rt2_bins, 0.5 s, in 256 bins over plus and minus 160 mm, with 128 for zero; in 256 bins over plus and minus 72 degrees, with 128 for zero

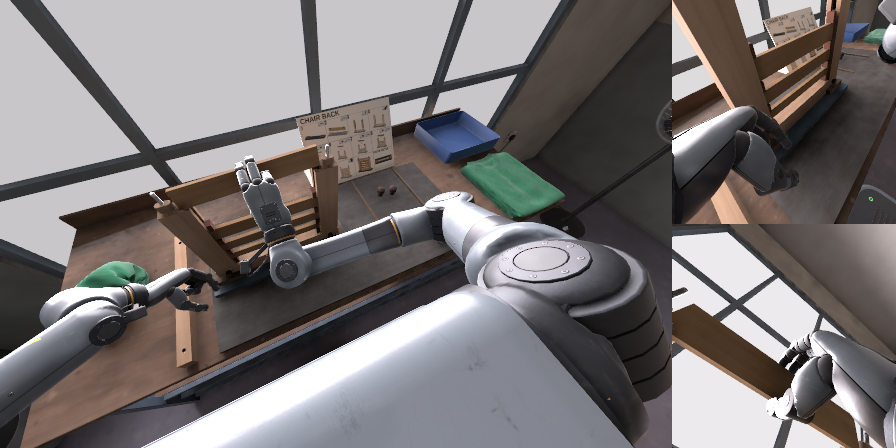R 531 -6 391, 99 0 -15, 15 0 99, 46, tips 16 15 123, 26 78 124, 6 79 125, -14 43 57. L 408 198 172, -28 -35 -89, -88 47 9, 19, tips 16 -22 123, 26 -70 125, 6 -44 75, -13 -41 66. Base. Head -24 55. Camera 115 -29 742, 52 -23 -82, -41 -91 0

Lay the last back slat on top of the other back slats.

0 122 128 121 128 108 128 171 128 128 128 128 128 128 128 128 128 128 128 128 128 128 128 128 128 128 206 128 128 128 128 128 128 128 128 128 128 128 128 128 128 128 128 128
